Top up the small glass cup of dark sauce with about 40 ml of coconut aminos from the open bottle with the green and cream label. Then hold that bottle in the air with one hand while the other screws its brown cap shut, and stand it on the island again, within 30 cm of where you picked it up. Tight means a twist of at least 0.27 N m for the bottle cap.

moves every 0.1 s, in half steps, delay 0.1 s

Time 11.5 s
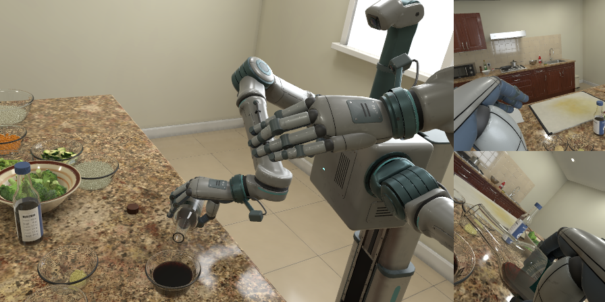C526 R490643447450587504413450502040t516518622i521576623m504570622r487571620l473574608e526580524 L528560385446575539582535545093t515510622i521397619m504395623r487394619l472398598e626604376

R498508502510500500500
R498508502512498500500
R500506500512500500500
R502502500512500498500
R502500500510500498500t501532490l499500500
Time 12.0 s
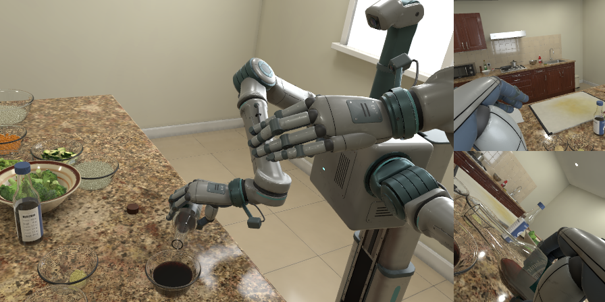C526 R489646448451586513413451497040t516518622i521576623m504570622r487571620l473574608e527580521 L528560385446575539582535545093t515510622i521397619m504395623r487394619l472398598e626604376

R500498500508500500500
R500498502508500500500
R500498502506500499500
R502498500504500499500
hold
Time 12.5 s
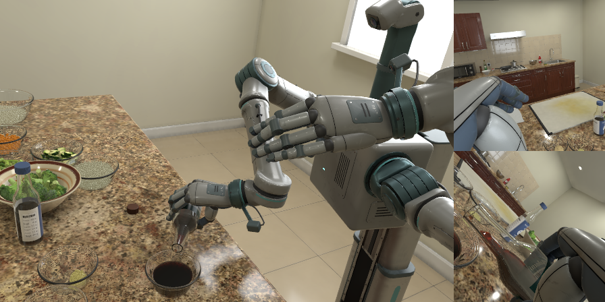C526 R489646448451585519413451494040t515518622i521576623m504570622r487571620l472575608e528579520 L528560385446575539582535545093t515510622i521397619m504395623r487394619l472398598e626604376

R502498500502500500500
R500498500
hold
hold
hold
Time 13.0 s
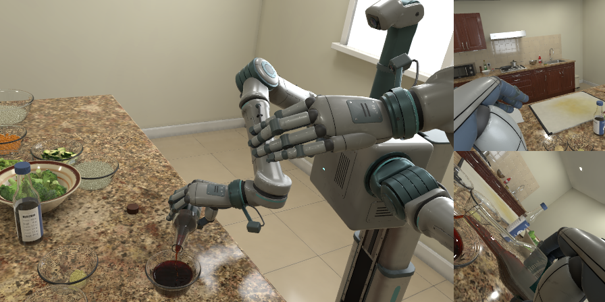C526 R489646448451585519413452493040t515518622i521576623m504570622r487571620l472575608e528579520 L528560385446575539582535545093t515510622i521397619m504395623r487394619l472398598e626604376

hold
R502498500504500499500t501532490m501493497
R502498500506500499500
R500498500506500501500
R500498500506500501500
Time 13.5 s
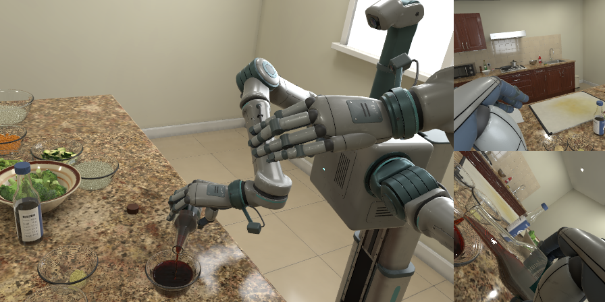C526 R489645448452585522413452492040t515518622i521576623m504570622r487571620l472575608e529579519 L528560385446575539582535545093t515510622i521397619m504395623r487394619l472398598e626604376

hold
hold
hold
hold
hold
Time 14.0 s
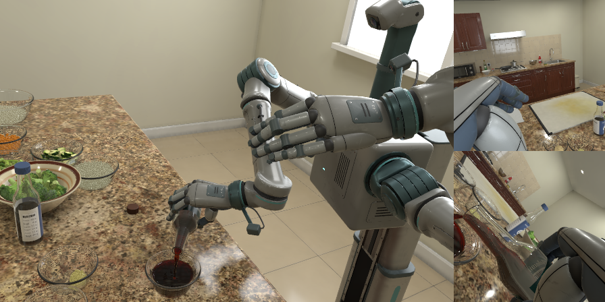C526 R489645448451584523413452491040t515518622i521576623m504570622r487571620l472575608e529579518 L528560385446575539582535545093t515510622i521397619m504395623r487394619l472398598e626604376

R500498500502500500500
R500496500506500499500
hold
R502496500504500499500
hold
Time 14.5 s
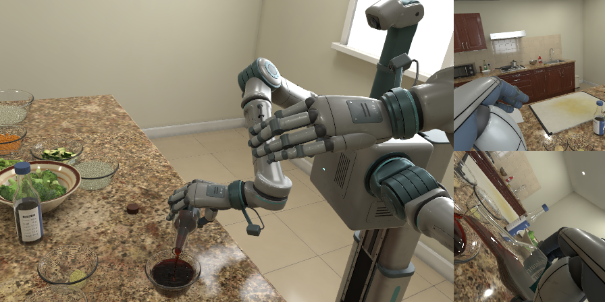C526 R489645448452584526412453489040t515518622i521576623m504570622r487571620l472575608e530578517 L528560385446575539582535545093t515510622i521397619m504395623r487394619l472398598e626604376

R500496500
hold
Rt501531490l501500500
hold
hold
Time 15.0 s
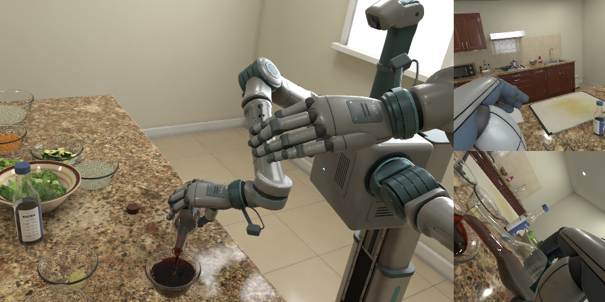C526 R489645448452584526412453489040t515518621i521576623m504570622r487571620l472575608e530578517 L528560385446575539582535545093t515510622i521397619m504395623r487394619l472398598e626604376

hold
hold
R500500500492500502500 L495488515509504504500t500498500i500502501m500502500r500502500l500502501
R500500500484500501500 L488476531520508510500t500488500i500511503m500512500r500512500l500508504
R500498502476500501500 L480464551533512514500r500512500
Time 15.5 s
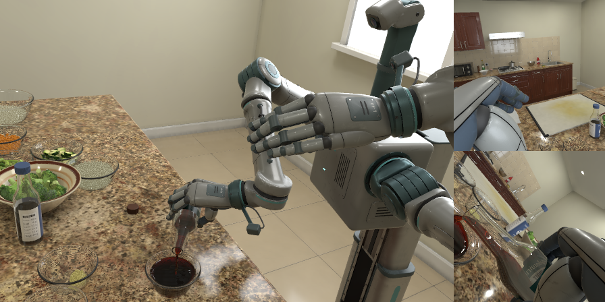C526 R489645448451585522413452492040t515518621i521576623m504570622r487571620l473575608e529578519 L527558388445570546582535545092t515506622i521400620m504399623r488398620l472401600e626604376

R500494502470500502500 L474454564542516518500t500489500i500510503m500512500r500511500
R500486502466500503500e477510539 L472448573549518521500t500488500i500509502m500512500r500511500l501506502
R497476507464498503500 L470444575553518522500t500489500i500510501m500512500r500511500l501506502
R489470529464494505500 L474438573559520519500t500491500i500512501m500511500r500510500l500505502
R484468554465490509500 L475432570567522517500t500494500i500509500m500505500r500504500l500503502
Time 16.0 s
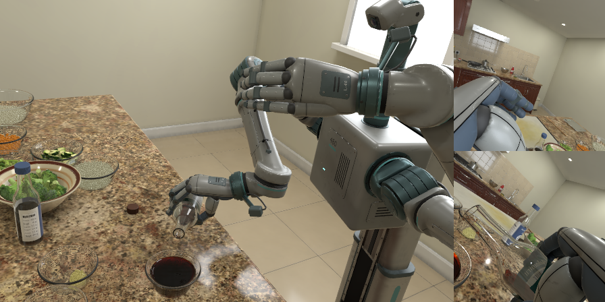C526 R488641450448585493415448506040t515518621i521575623m504570622r487571620l473575608e523580532 L520542408448531579585527546056t515488622i521417623m504418623r488417620l472411604e623601376

R483468567465488511500 L475428566572524514500t500495500i500502500m500504500r500504500l500504502
R481470569465488509500 L476428562576526511500t500496500l500507502
R480474565467488509500 L473434548579526507500t500501500i500501500l500503501
R480478563467488511500t503532490i499482497l499499500e501532614 L469442537584526499500t500500499i500501500l500504501
R480480561465488511500 L463452528584528493500t500499500l500503501
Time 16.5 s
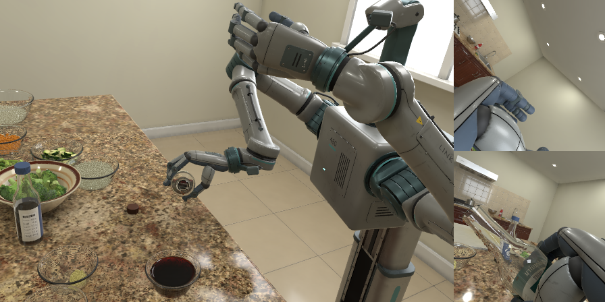C526 R484633465443574464418444513040t515518621i521575623m504570622r487571620l473575608e522581556 L515523423466471590593504537048t515484622i521421623m504422623r488421620l472417606e619597376

R481482559465488511500 L458462523582528490500
R481484559467488511500i500482497l500497500 L448476517581528486500t500499500
R481486557467488511500 L442490514578530480500
R480488555465488509500l501496500 L433506511576532474500t500499500i500497500
R482490553465488509500 L425518513576532472500t500493499i499500500m500502500
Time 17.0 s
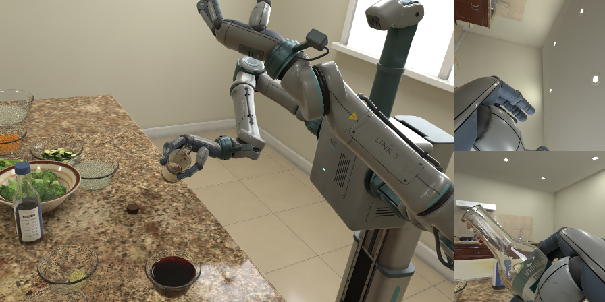C526 R480628480443552436422441522039t515518621i521575623m504570621r487571620l472573608e527593585 L502514427477419554596473501046t515483622i521421623m504422623r488421620l472420607e607592377

R482492551467488511500l500499500 L422530516574530471500t499500500i500501500m500499500
R484490550467488511500 L418540517571530467500t500502500i500501500m500499500e435508513
R484490550465486511500 L416550519569530466500m500499500e438506517
R485492548465486511500 L419556522567528466500t500502500e440512518
R486494544469490510500 L421562522563524467500e439512522
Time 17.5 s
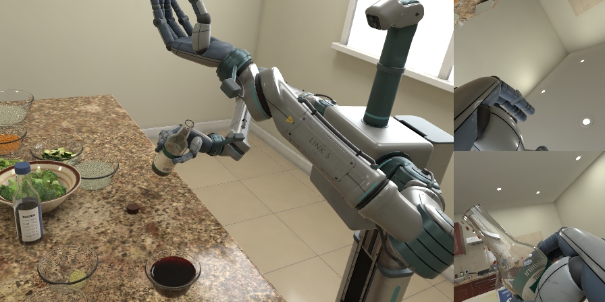C526 R476625493448522418425442532039t515518621i521575623m504570621r487571620l472573607e539606602 L478524430456410503577461450046t515483622i521421623m504422623r488421620l472420607e588595381

R489494535473490507500 L423566522559522468500i500495500
R491494526479492506500 L427570521558520466500t500493499i500499500m500502499
R496496519487494505500 L433572520556516466500t501487498i500503500m500504499
L439574522553512467500t501481496i500509500m500505499
R501498504498500500500 L444578524550510465500t500506501i500499500m500498501
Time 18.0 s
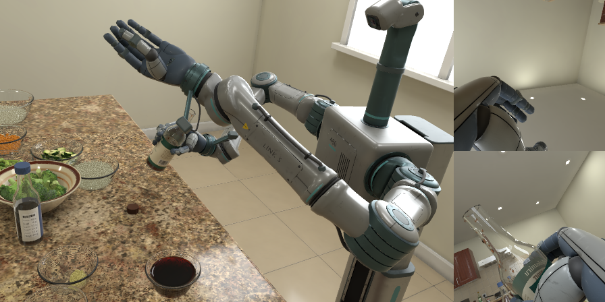C526 R474624501453503412426444537039t515518621i521575623m504570621r487571620l472573607e545611607 L456546436426441468553478418032t516471620i521423623m504425622r488421620l472420607e571600389

R500498500 L446582523550510465500i500499500
L449582522550508465500
L456584525548504464500m500499500
L463586528545502462500
L467588529543502461500
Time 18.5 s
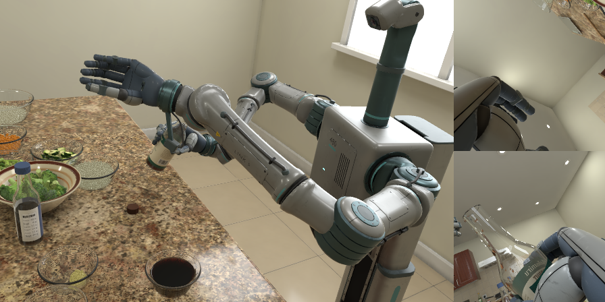C526 R474623501453502412426445538039t515518621i521575623m504570621r487571620l472573607e545611607 L442571443411489456544501410046t515483622i521422623m504422623r488421620l472420607e562604396

L471592530543500461500
L476590533543498459500
L483590536542498457500
L493590538538498456500
L502590542538496454500
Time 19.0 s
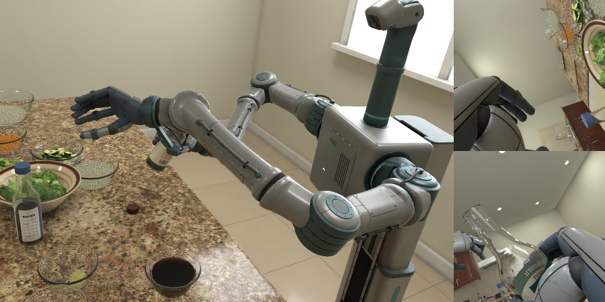C526 R474623501453502412426445538039t515518621i521575623m504570621r487571620l472573607e545611607 L437595451416537460548516414046t515483622i521422623m504422623r488421620l472420607e556606402

L505588544538494454500
L507588544537494452500
L518584547536494448500
L529576551534494446500
L538570556532494445500
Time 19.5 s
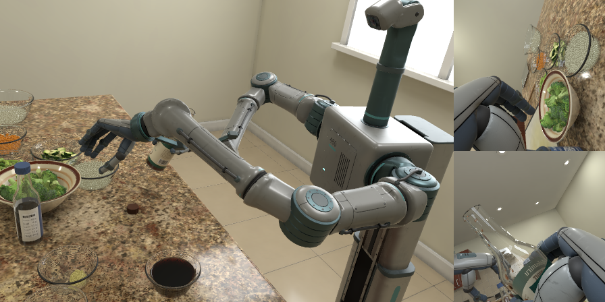C526 R473623501453502412426445538039t515518621i521575623m504570621r487571620l472573607e545611607 L442623466452585478563516424046t515483622i521422623m504422623r488421620l472420607e549609412

L544568556529494443500
L546570554528494445500
L542574549526496448500
L529576533517498464500
L514576518509498482500
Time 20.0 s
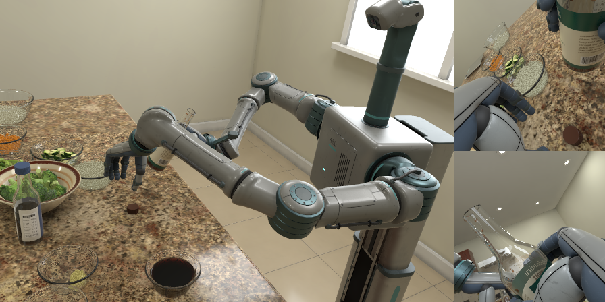C526 R474623501453502412426445538039t515518621i521575623m504570621r487571620l472573607e545611607 L454641479495600498570502429046t515483622i521422623m504422623r488421620l472420607e546612420

L505564505
L502546500
L500524498
L500508500500500500500
hold
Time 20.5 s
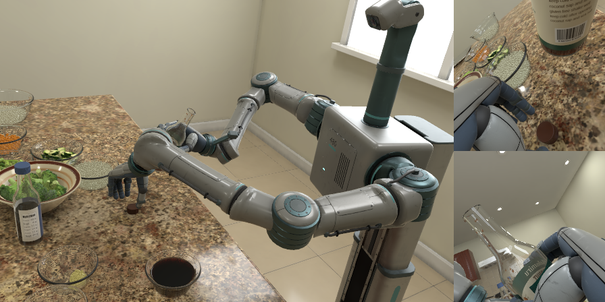C526 R474623501453502412426444538039t515518621i521575623m504570621r487571620l472573607e545611607 L456654480500600500571500429046t515483622i521422623m504422623r488421620l472420607e546619421

hold
L502506502
L505516503t500498500i500498500m500502500r500503500l500502500
L503524504
L502524502t500496500i500504500m500503500r500504500l500503501
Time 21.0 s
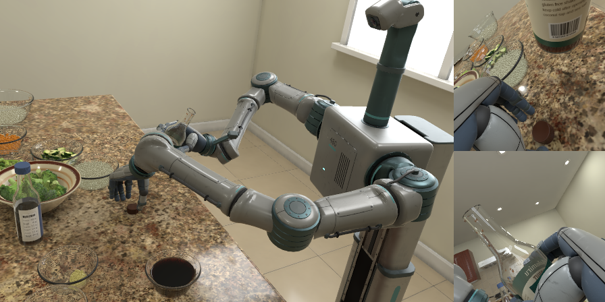C526 R474623501453502412426444538039t515518621i521575623m504570621r487571620l472573607e545611607 L456657481500600500571500429045t515482622i521420623m504423623r488423620l472422607e546621420

L502522502t500495499i500497499r500502500l500501500
L500518500t501485497i500503500m500504499l500501500
L500508500t500499500i500503500m500501500r500501500l500501500
Rm500492497r501496499l499499500
Lt499501501i500505499m500504500r500506500l500506501
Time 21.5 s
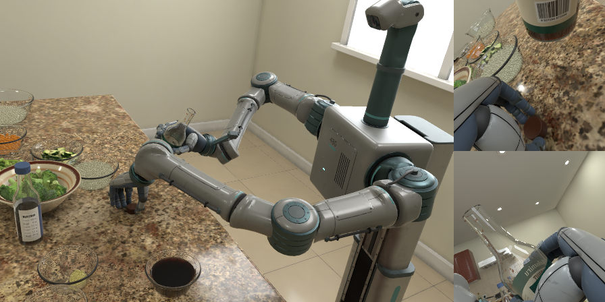C526 R474623501453502412426445538039t515518621i521575623m504570621r487571620l472573607e545611607 L456661481500600500570500429034t516474621i521424623m504427623r488425620l472423607e546622420

Li500509500m500505500l500510501
Li500507500m500505500r500506500l500508500
Lt500497500i500506500m500505500r500506500l500502500
Lt500500501i500505499m500505500r500506500l500499500
Lt500502500m500505500r500506500l500506500
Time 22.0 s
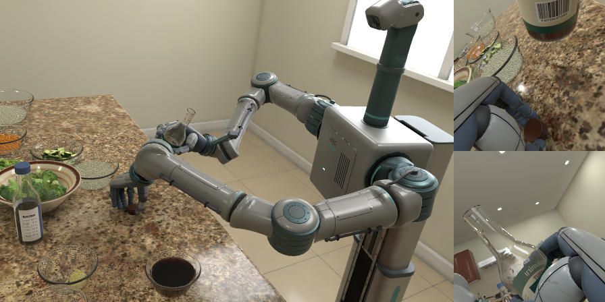C526 R474623501453502412426444538039t515518621i521575623m504569621r488571619l471573607e545611607 L456661481500600500571500429026t515474622i521432623m504433623r488434620l472432608e547622420

Lt500501500i500503500m500505500r500506500l500502500
Li500501500m500505500r500506500l500499500
Lt501494499i500502500m500501500r500502500l500503500
Lt502480494i500509498m500503498
Lt503469488i499515495m500507496
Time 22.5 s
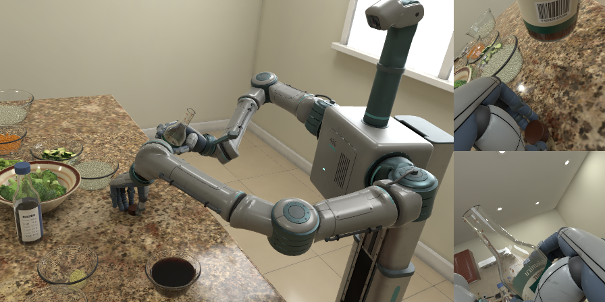C526 R474623501453502412426444538039t515518621i521575623m504569621r488571619l471573607e545611607 L456661481500600500571500429024t515474622i521434623m504437623r488441620l472437608e547622420

Lt504466485i499519494m500510495
Lt502477491i499516495m501509496
Lt501481493i499516496
hold
Lt501480493i499515496
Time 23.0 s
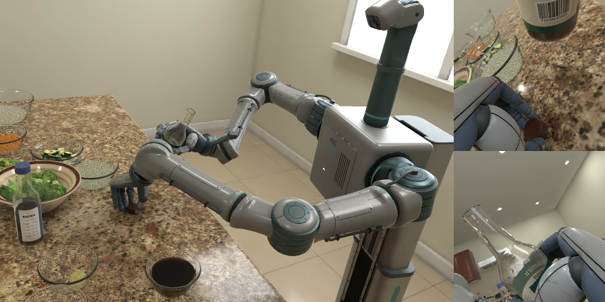C526 R474623501453502412426444538039t515518621i521575623m504569621r488571619l471573607e545611607 L456661481500600500570500429022t515472621i521434623m504436623r488440620l472438608e547622420

Rl501499500
L500496500
L502480500
L506458499500500502500
L521436492501502506500
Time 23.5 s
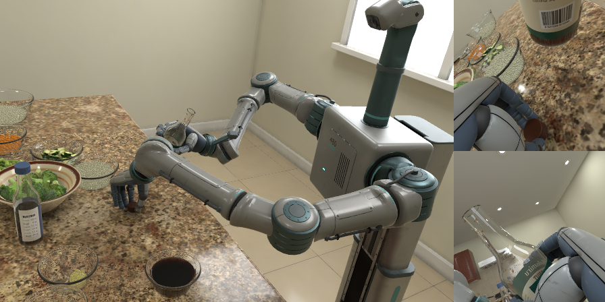C526 R473623501453502412426445538039t515518621i521575623m504569621r488571619l472573607e545611607 L457657481500600500571500429022t515472621i521435623m504437622r488440620l472438608e547620419

L539422482502504510500
L555418471503506516500t502477491
L567422466504508518500t502474489i499517495m500510496
L573422465504508518500t503471488i499519495
R502500498 L573422465504508518500t503470487i499520494m500511496
